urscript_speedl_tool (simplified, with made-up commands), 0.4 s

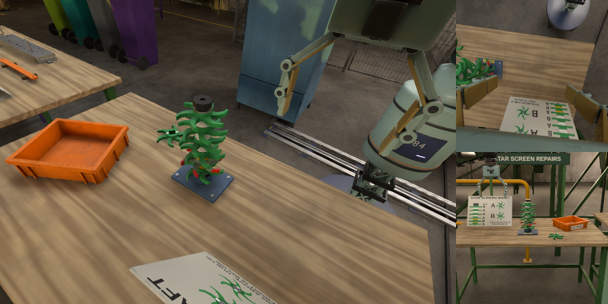R 209 225 322, 0 100 0, 84 0 -55, 176. Base. Camera 1320, 5 68 74, 100 -8 0

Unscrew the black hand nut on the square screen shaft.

speedl(in_tool([0.000, 0.000, -0.030, 0.00, 0.00, 0.00]), a=5)
rq_move(58)
set_base([0.000, 0.000, 0.000])
